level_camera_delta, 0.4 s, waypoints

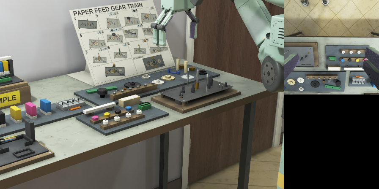R 101 314 1316, 0 100 0, -77 0 -64, 120. Base. Camera 570, 0 34 94, 100 -1 0

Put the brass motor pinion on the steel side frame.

R548559627500552500500 B500500500
